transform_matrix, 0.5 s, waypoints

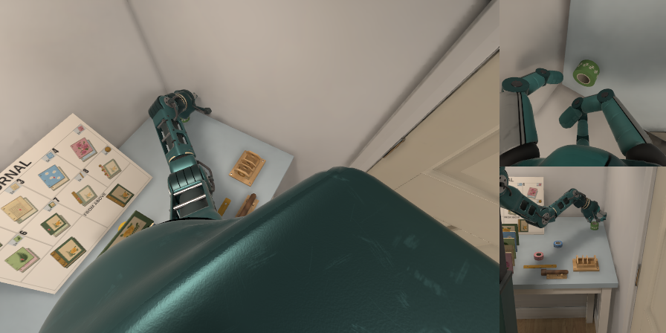R 677 -288 58, 52 -13 -85, -5 98 -18, 56, tips 0 -42 146, -19 -11 99, -39 22 153. Base. Camera 74 -46 727, 32 -33 -89, -72 -69 0
matrix: -0.855 -0.047 0.517 0.677 -0.135 0.982 -0.135 -0.288 -0.501 -0.185 -0.846 0.058; gripper: 0.056; thumb: 0.000 -0.042 0.146; index: -0.019 -0.011 0.099; middle: -0.039 0.022 0.153
base: 0.000 0.000 0.000

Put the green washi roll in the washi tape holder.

matrix: -0.853 -0.047 0.521 0.676 -0.138 0.981 -0.139 -0.288 -0.504 -0.190 -0.843 0.012; gripper: 0.055; index: -0.018 -0.011 0.099
